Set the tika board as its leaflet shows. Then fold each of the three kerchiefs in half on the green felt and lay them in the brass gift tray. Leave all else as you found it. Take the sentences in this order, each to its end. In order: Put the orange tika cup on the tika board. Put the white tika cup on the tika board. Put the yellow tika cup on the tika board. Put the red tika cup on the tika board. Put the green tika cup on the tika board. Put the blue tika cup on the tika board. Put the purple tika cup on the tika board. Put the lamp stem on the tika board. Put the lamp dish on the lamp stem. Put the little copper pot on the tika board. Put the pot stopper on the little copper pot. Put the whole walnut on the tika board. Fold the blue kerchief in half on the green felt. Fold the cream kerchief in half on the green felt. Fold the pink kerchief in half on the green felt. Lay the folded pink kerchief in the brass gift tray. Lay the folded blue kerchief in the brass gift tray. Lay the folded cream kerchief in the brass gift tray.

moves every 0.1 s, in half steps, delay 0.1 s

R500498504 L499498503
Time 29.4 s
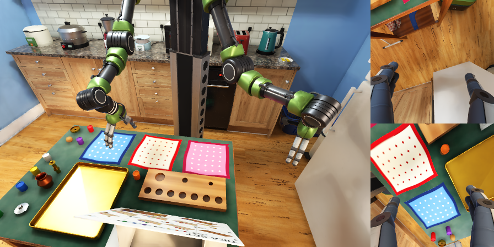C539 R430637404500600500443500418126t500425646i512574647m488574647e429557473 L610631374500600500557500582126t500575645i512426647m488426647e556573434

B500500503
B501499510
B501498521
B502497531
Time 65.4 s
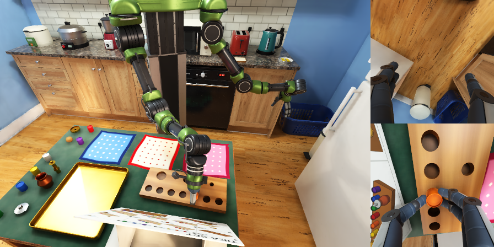C539 R509669349502600505517495598019t500483643i512519646m488520646e466626437 L676688522500600500470500595126t500575645i512426647m488426647e596631517

hold
hold
hold
hold
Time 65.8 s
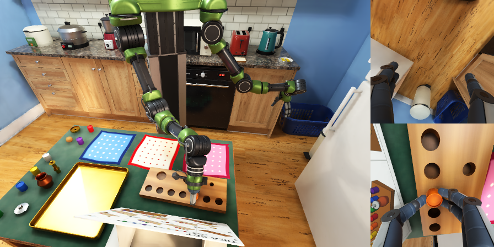C539 R509670349502600505517495598019t500483643i512519646m488520646e466626437 L676688522500600500470500595126t500575645i512426647m488426647e596631517

R497500503t500512496i500489497m500488497
Rt500499500i500499500m500499500
Rt500499500i500501500m500501500
Rt500498500i500503500m500503500
R498500501t500498500i500504500m500504500
R498500501t500492501i500508500m500508500
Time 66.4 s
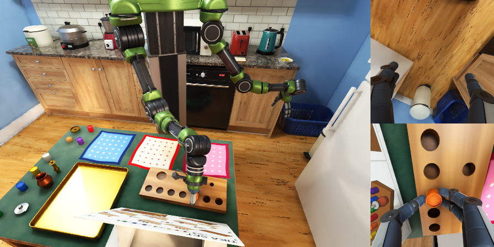C539 R509670349502600505517495598024t500480644i512520646m488521646e466626437 L676688522500600500470500595126t500575645i512426647m488426647e596631517

Rt500490501i500508500m500507500
Rt500492501
Rt500496501i500503500
Rt500498501
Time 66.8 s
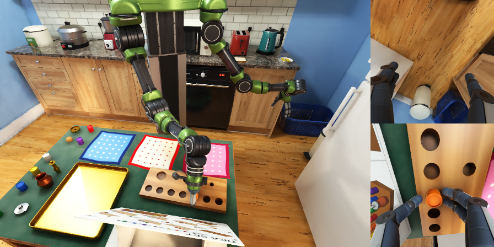C539 R509670349502600505517495598041t500471644i512529646m488529647e466626437 L676689522500600500470500595126t500575645i512426647m488426647e596631517

R498492501
R498478501498500501500
R498466501496500501500
R499458503495500504500
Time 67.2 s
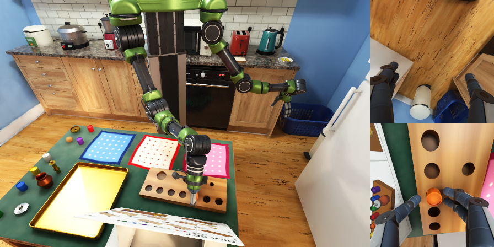C539 R509669349502600504517495598044t500469645i512530646m488530647e466626437 L676689522500600500470500595126t500575645i512426647m488426647e596631517

R497456503495500504500
R499454503493500505500
R499462503
R499476503
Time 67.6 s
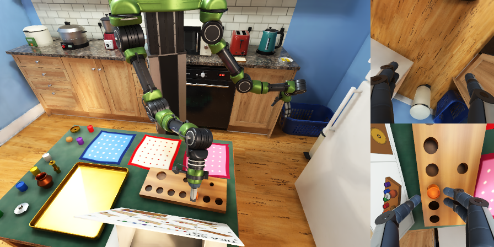C539 R509662349500600501517499598044t500469645i512530646m488530647e467626437 L676689522500600500470500595126t500575645i512426647m488426647e596631517

hold
hold
hold
R483494506t500496500i500504500m500505500
R469490514499504498500t500495500i500505500
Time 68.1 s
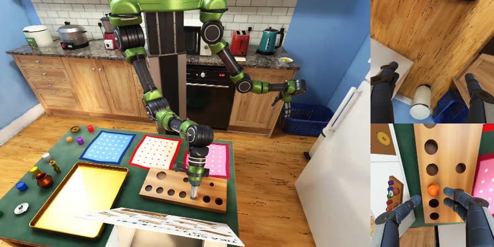C539 R509660349499600500517500599044t500469645i512530646m488530647e468626437 L676689522500600500470500595126t500575645i512426647m488426647e596631517

R446482522499506498500
R426476530500508500500
R405472537500512500500
R391470545500514500500m500501500
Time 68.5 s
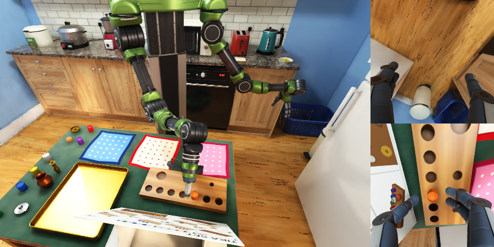C539 R503658351500600500520500598052t500465645i512534646m488534647e464629439 L676689522500600500470500595126t500575645i512426647m488426647e596631517

R383472547500516500500
R378476550500516500500
R378482550501518502500
R376488552503518501500
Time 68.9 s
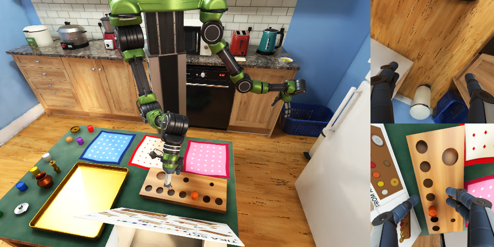C539 R485653358500600499528500596053t500464645i512534646m488535647e456636445 L676689522500600500470500595126t500575645i512426647m488426647e596631517

R376490552503520501500
R376492552502520499500
R376492550500520500500
R375494553500520500500
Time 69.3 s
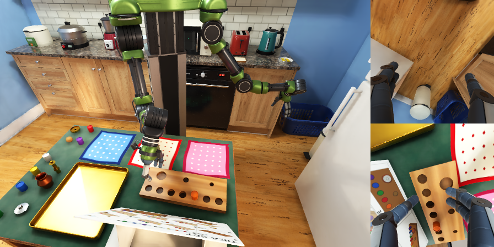C539 R468652365500600500536500593053t500464645i512534646m488535647e447641452 L676689522500600500470500595126t500575645i512426647m488426647e596631517

R374494551501522502500
R375494553501522502500
R374496551501524502500
R374496551501524502500
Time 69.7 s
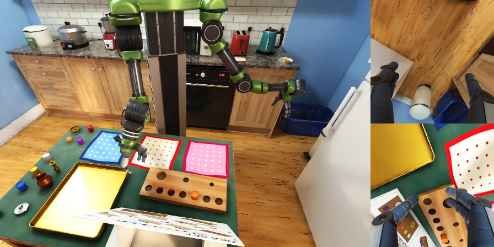C539 R446651374500600500548500588053t500464645i512534646m488535647e440644459 L676689522500600500470500595126t500575645i512426647m488426647e596631517

R373496549501524502500
R372496547500524500500
R374498547500524500500
R374498545500526500500
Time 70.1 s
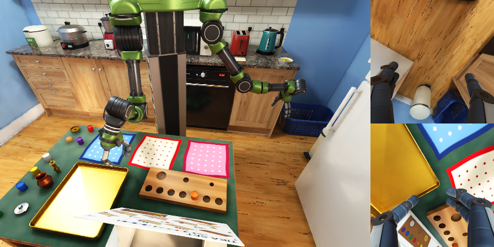C539 R426650382500600500559500581053t500464645i512534646m488535647e435646465 L676689522500600500470500595126t500575645i512426647m488426647e596631517

R371498543501526502500
R370500542501526502500
R366500541501528502500
R363500540500530500500
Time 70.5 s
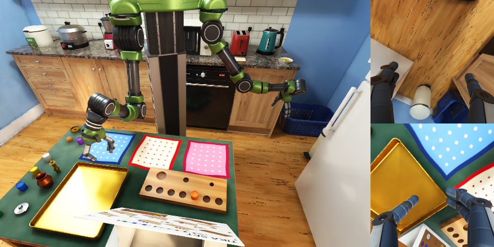C539 R406650389500600500570500571053t500464645i512534646m488535647e430647468 L676689522500600500470500595126t500575645i512426647m488426647e596630517

R358502542500532500500
R355502541500534500500
R355504541501536502500
R355504541501536502500
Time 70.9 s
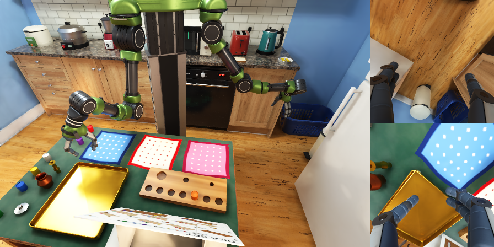C539 R387650394501600500580500560053t500464645i512534646m488535647e424647468 L676689522500600500470500595126t500575645i512426647m488426647e596630517

R359504539501534502500
R363504538501534502500
R370506535501532502500
R377508531501530502500
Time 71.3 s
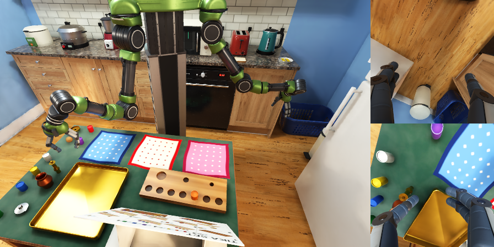C539 R362651401501600500591499542053t500464645i512534646m488535647e417645466 L676688522500600500470500595126t500575645i512426647m488426647e596630517

R388508526501526502500
R400510524500522500500
R411514520500518500500
R423522516500516500500
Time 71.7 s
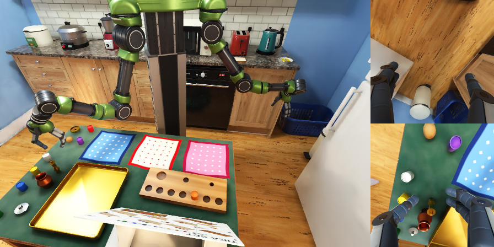C539 R343652405501600500596499527053t500464645i512534646m488535647e409642463 L676688522500600500470500595126t500575645i512426647m488426647e596630517

R437528513501512502500
R450528510499510503500
R465524509
R477520506498504501500
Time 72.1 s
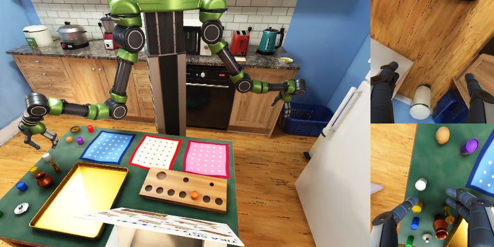C539 R333655407501600501598499520053t500464645i512534646m488535647e404641463 L676688522500600500470500595126t500575645i512426647m488426647e596630517

R486512503
R492506503500502500500
hold
hold
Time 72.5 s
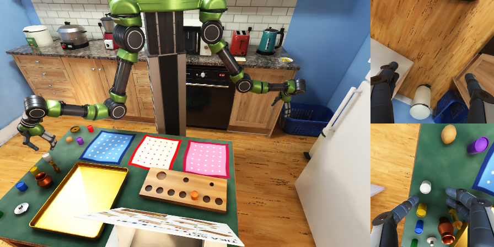C539 R329659408500600500598500518053t500464645i512534646m488535647e404640463 L676688522500600500470500595126t500575645i512426647m488426647e596630516

hold
R494506502
R487512500
R479522501
R472530500
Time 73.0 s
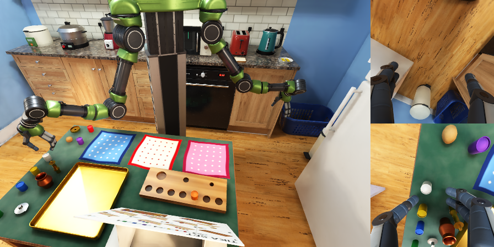C539 R328659408500600500598500518053t500464645i512534646m488535647e403640463 L676688522500600500470500595126t500575645i512426647m488426647e596630516

R473538502
R477542500
R485544501
R492542501
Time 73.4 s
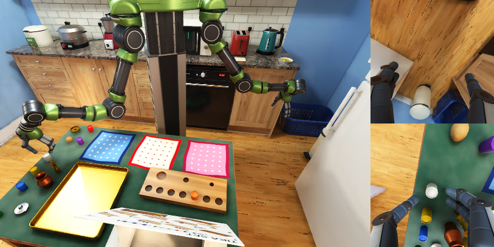C539 R325664408501600500598499518053t500464645i512534646m488535647e402640463 L676688522500600500470500595126t500575645i512426647m488426647e596630516

R496538501
R499532503
R499524503
R499516503
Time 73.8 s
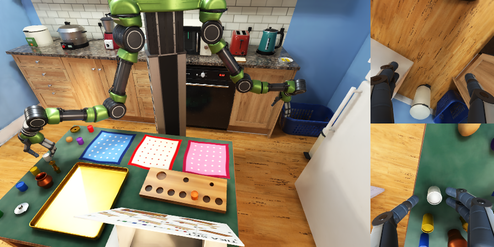C539 R323671407500600500598500518053t500464645i512534646m488535647e403641464 L676688522500600500470500595126t500575645i512426647m488426647e596630516

hold
hold
hold
Rt500504500i500496500m500496500
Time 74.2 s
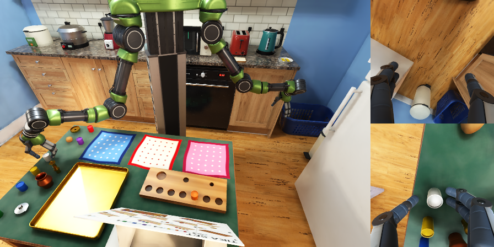C539 R323673408500600500598500518053t500464645i512534646m488535647e404641465 L676688522500600500470500595126t500575645i512426647m488426647e596630516

Rt500505500i500495500m500495500
Rt500505500m500495500
Rt500505500i500495500m500495500
Rt500505500i500495500m500495500
Rt500505500i500495500m500495500
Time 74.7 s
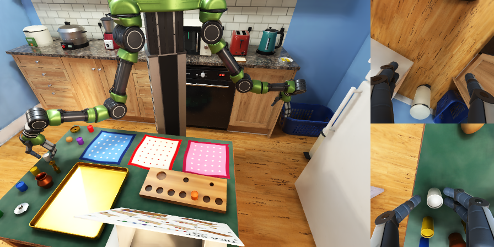C539 R323673408500600500598500518043t500470645i512530646m488530647e404641465 L676688522500600500470500595126t500575645i512426647m488426647e596630516

Rt500505500i500495500m500495500
Rt500505500i500496500m500495500
Rt500505500i500496500m500495500
Rt500505500i500496500m500495500
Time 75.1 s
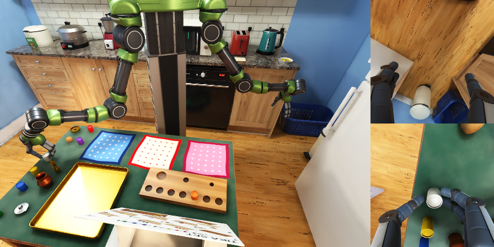C539 R323673408500600500598500518031t500476645i512524646m488524647e404641465 L676688522500600500470500595126t500575645i512426647m488426647e596630516

Rt500505500i500496500m500495500
Rt500501500i500496500m500499500
Rt500499500i500496501
Ri500496500
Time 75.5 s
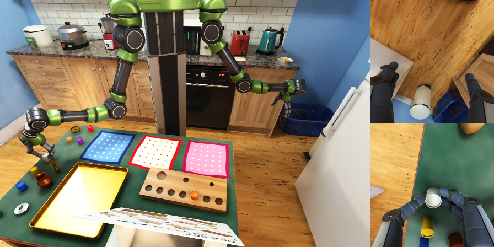C539 R323673408500600500598500518024t500479646i512520646m488521647e404641465 L676688522500600500470500595126t500575645i512426647m488426647e596630516

Ri500498500
Rt500506498i500498499m500496499
Rt500510497i500496498m500493498
Rt500508497m500494498
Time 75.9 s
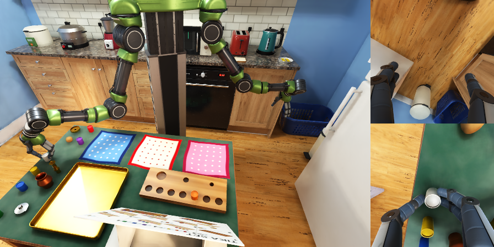C539 R323673408500600500598500518024t500478646i512518647m488521647e404641465 L676688522500600500470500595126t500575645i512426647m488426647e596630516

Rt500508498i500495498m500493498
Rt500507498
hold
hold
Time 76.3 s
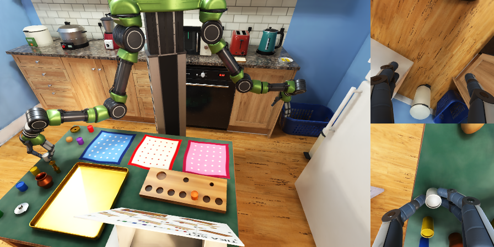C539 R323673408500600500598500518022t500480645i512518646m488521647e404641465 L676688522500600500470500595126t500575645i512426647m488426647e596630516

R500494500
R500486500
R500472500
R499464503
R499456503
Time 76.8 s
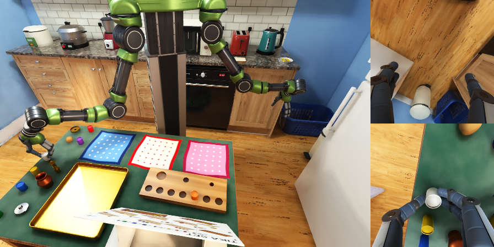C539 R323671407500600500598500518022t500480645i512518646m488521647e403641464 L676688522500600500470500595126t500575645i512426647m488426647e596630516

R503454503
R519454506500498500500
R543456507500494500500
R575460513500490500500
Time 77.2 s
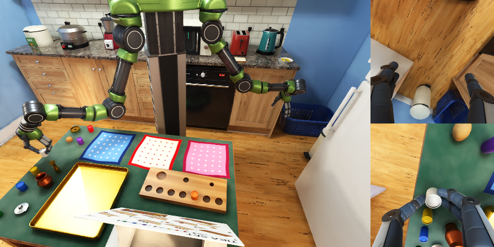C539 R325664408500600500598500518022t500480645i512518646m488521647e402640463 L676688522500600500470500595126t500575645i512426647m488426647e596630516

R601462514500486500500
R620466513500484500500
R629472508500482500500t500508498i500493498m500492498
R628480500501480497500t500509497i500492497m500491497
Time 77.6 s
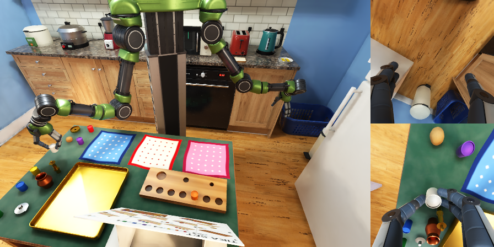C539 R338659409499600500597501524022t500480645i512518646m488521647e410644467 L676688522500600500470500595126t500575645i512426647m488426647e596631516

R624486490501480497500t500510497m500490497
R620490483501478497500
R619492477499476498500m500491497
R621492475499474498500
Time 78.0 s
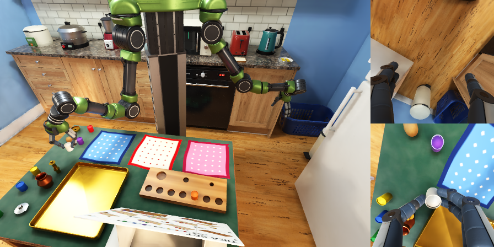C539 R361656408500600500593500536021t500480645i512517646m488520647e419647471 L676688522500600500470500595126t500575645i512426647m488426647e596631516

R622492472499474498500
R623494469501472497500
R622494468499470498500
R624496465499470498500
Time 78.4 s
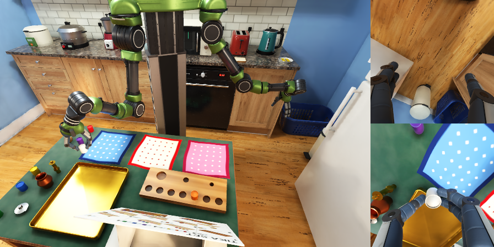C539 R381654403500600500587500550021t500480645i512517646m488520646e426648475 L676688522500600500470500595126t500575645i512426647m488426647e596631516

R625496464499470498500
R625496464499470498500
R625498464499470498500
R624498465499472498500
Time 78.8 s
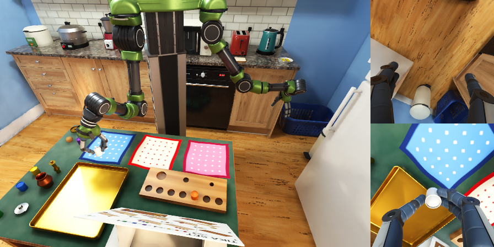C539 R401654397499600500577500563021t500480645i512517646m488520646e430649476 L676689522500600500470500595126t500575645i512426647m488426647e596631516

R624498465499472498500
R623498463499474498500
R622500461499474498500
R622500461499474498500t500508497i500494498m500492497
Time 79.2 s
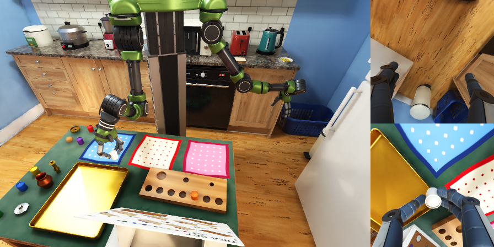C539 R421654391500600500567500574021t500480645i512517646m488520646e433648474 L676689522500600500470500595126t500575645i512426647m488426647e596631516

R622500461499474498500t500509497i500493498m500491497
R621500459500474500500t500510497
R621498459500474500500
R621498457499474498500
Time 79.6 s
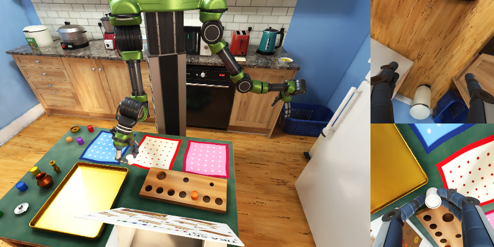C539 R441654384499600500555500583021t500480645i512517646m488520646e437647470 L676689522500600500470500595126t500575645i512426647m488426647e596631517

R621498457499474498500
R620500456501476497500
R620500456501476497500
R619498454499478498500
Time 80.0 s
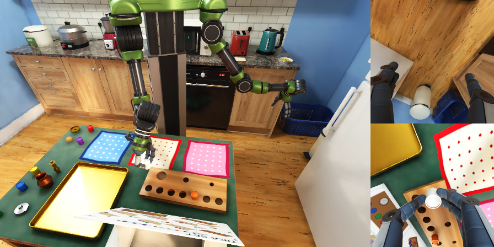C539 R458654378499600500545500589021t500480645i512517646m488520646e443645462 L676689522500600500470500595126t500575645i512426647m488426647e596631517

R617498454499478498500
R616498455499478498500
R614498456499480498500
R613498454499480498500
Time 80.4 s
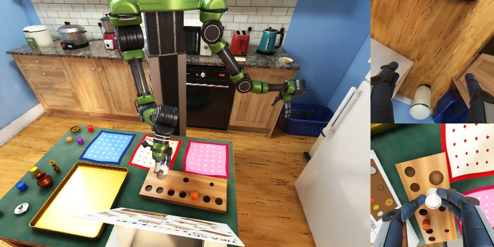C539 R479654370499600501532499595021t500480645i512517646m488520646e451641454 L676689522500600500470500595126t500575645i512426647m488426647e596631517

R610498453499482498500
R614498449499484498500
R617500448497484499500
R622502444497484499500
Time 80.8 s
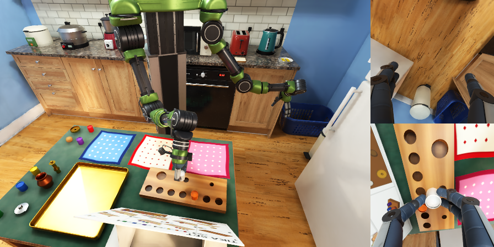C539 R498654362500600501523499597021t500480645i512517646m488520646e460635447 L676689522500600500470500595126t500575645i512426647m488426647e596631517

R625504439497484499500
R622506438499486498500
R618508439499488498500
R604510447499490498500
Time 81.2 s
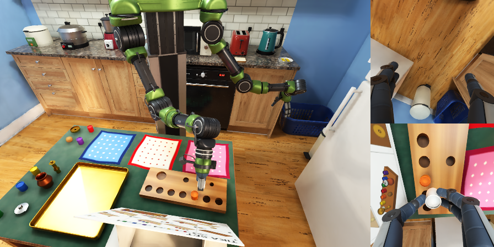C539 R518655352499600501514499599021t500480645i512517646m488520646e471625438 L676689522500600500470500595126t500575645i512426647m488426647e596631517

R588512455499490498500
R563514468497492499500
R539516479
R520520490
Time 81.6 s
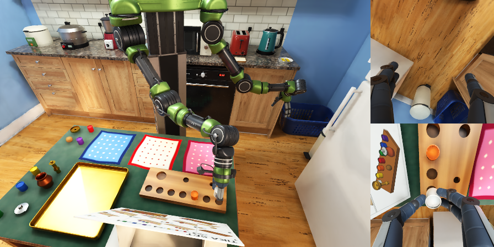C539 R532657345499600501509499600021t500480645i512517646m488520646e480612430 L676689522500600500470500595126t500575645i512426647m488426647e596631517

R507526495
R499528498
R498530501
R496526501
